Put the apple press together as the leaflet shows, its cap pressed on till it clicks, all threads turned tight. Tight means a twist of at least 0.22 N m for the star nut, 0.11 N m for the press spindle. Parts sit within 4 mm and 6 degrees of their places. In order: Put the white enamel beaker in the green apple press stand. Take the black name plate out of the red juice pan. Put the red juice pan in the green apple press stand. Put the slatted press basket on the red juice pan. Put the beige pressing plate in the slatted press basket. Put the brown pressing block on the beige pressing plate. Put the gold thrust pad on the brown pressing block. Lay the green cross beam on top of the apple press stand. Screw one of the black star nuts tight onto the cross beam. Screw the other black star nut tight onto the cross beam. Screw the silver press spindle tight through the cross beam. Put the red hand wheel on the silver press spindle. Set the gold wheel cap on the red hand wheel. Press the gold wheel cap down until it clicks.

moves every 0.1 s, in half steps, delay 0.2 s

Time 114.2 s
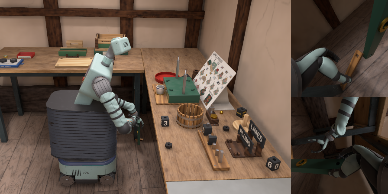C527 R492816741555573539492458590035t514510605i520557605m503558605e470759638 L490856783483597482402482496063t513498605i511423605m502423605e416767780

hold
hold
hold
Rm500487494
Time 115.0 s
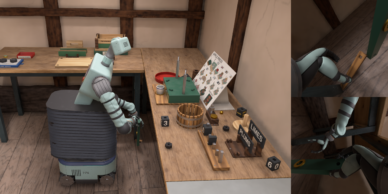C527 R492816741555573539492458590035t513510605i520557605m502559605e470759638 L490856783483597482402482496063t513498605i511423605m502423605e416767780

hold
Rt506536489
hold
hold
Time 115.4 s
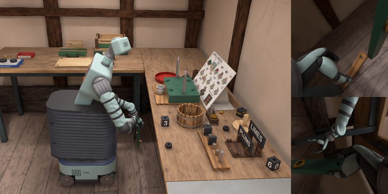C527 R492816741555573539492458590035t512510605i520557605m502559605e470759638 L490856783483597482402482496063t513498605i511423605m502423605e416767780

R499492504
R501492508503498500500
R501492508
R500492510503498500500
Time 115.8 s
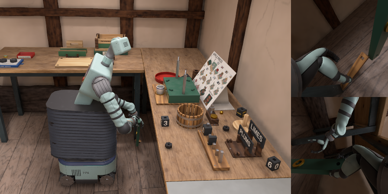C527 R492816742555573539492458590035t513510605i520557605m502559605e470759638 L490856783483597482402482496063t513498605i511423605m502423605e416767780

R500490510
R500490510503498500500i497481492m501486494
R501492508
R500492507503498500500
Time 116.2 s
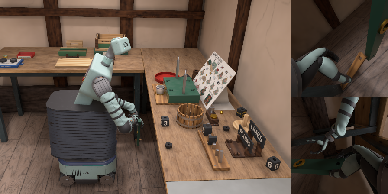C527 R493816744555573540491458590035t514510605i520556605m502559605e471759640 L490856783483597482402482496063t513498605i511423605m502423605e416767780

R498492509
R500492510
R501492508503498500500
R501492508
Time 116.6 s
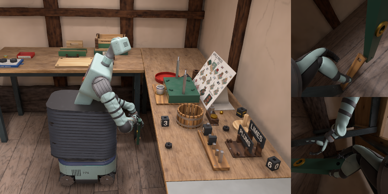C527 R493816747554573541489458590035t514510605i520556605m503559605e472759642 L490856783483597482402482496063t513498605i511423605m502423605e416767780

R501492508
R500492507503498500500
R498492506
hold
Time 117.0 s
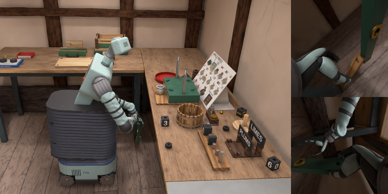C527 R494816748554573542488457590035t514510605i520556605m503559605e472759644 L490856783483597482402482496063t513498605i511423605m502423605e416767780

hold
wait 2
Rt503536490i497480492m501487495
R498490499500500500500
R498490496
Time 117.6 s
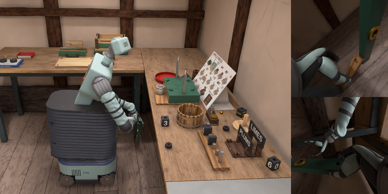C527 R494816749554573542488457589035t514510605i520556605m503559605e472759645 L490856783483597482402482496063t513498605i511423605m502423605e416767780

hold
hold
hold
R496490505
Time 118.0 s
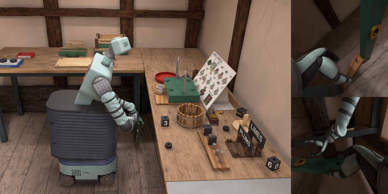C527 R494816748554573542488458590035t514510605i519556605m503559605e472759644 L490856783483597482402482496063t513498605i511423605m502423605e416767780

R496488509
R497488510
R497490510
R497490510
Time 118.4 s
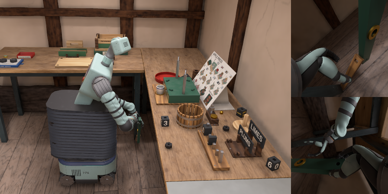C527 R494816750554573542488458590035t514510605i519556605m503559605e472759645 L490856783483597482402482496063t513498605i511423605m502423605e416767780

R497488510
R496488509
R496488509
R497488510
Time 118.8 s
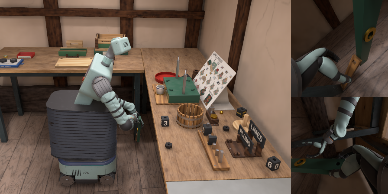C527 R493815753554573542488458590035t514510605i519556605m503559605e473759648 L490856783483597482402482496063t513498605i511423605m502423605e416767780

R497488510
R497488510
R497488510
hold
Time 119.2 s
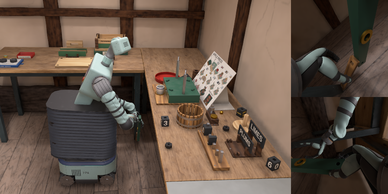C527 R493814755554573542488458590035t514510605i519556605m503559605e473759649 L490856783483597482402482496063t513498605i511423605m502423605e416767780

hold
Rt502536490
hold
hold
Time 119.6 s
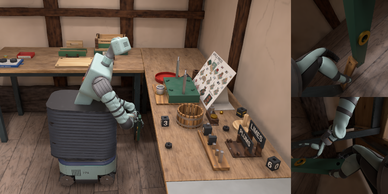C527 R493814756554573542488458590035t514510605i519556605m503559605e473758651 L490856783483597482402482496063t513498605i511423605m502423605e416767780

L503508500498496499500e514500511
L506522502497494498500
L508526503496494495500
L509526502496492495500
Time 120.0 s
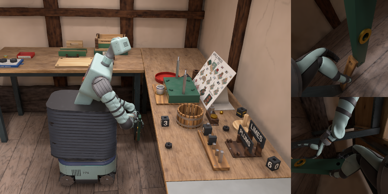C527 R493814756554573542488458590035t513510605i519556605m503559605e473758651 L491858783484597480402483495063t513498605i511423605m502423605e417767781

L507526500495492496500
L504526501497494498500
L502522497
L500518497501498498500
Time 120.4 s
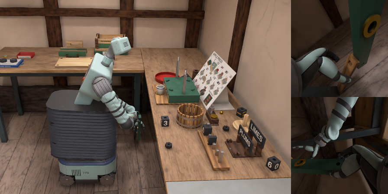C527 R493814756554573542488458590035t513510605i519556605m503559605e473758651 L492865784488596476402485490063t513498605i511423605m502423605e423767783

L498514496
L498512496
L496512495
L499510494
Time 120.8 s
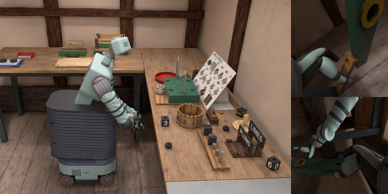C527 R493814756554573542488458590035t513510605i519556605m503559605e473758651 L493870783489597476402486489063t513498605i511423605m502423605e429767783

L498510496
L498508496
L497504498
hold
